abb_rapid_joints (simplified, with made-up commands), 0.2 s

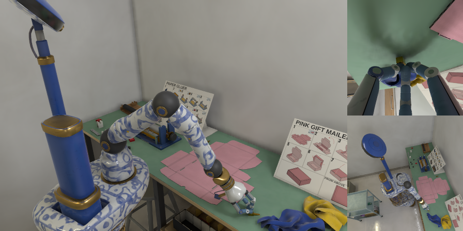R joints 87 47 15 112 7 -15 -67, 228 -554 27, 25 -57 -78, 88 -21 43, 2, tips 0 -9 145, 9 5 147, 7 -3 132. Torso joints 518. Base. Camera -715 -817 915, 76 49 -43, 52 -85 -6
MoveAbsJ [87.4,46.5,14.5,111.9,6.5,-15.4,-67.5], v10, fine, tool0;
g_MoveTo 2.2;
Set_thumb [0.0,-9.2,144.8];
Set_index [8.9,5.0,146.9];
Set_middle [7.3,-3.0,131.6];
Set_torso [517.7];
Set_base [0.0,0.0,0.0];

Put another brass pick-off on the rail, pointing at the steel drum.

MoveAbsJ [87.8,45.8,14.9,114.6,6.2,-17.0,-67.0], v80, fine, tool0;
g_MoveTo 3.7;
Set_thumb [0.0,-11.2,145.8];
Set_index [8.7,4.8,146.9];
Set_middle [6.8,-4.0,131.7];
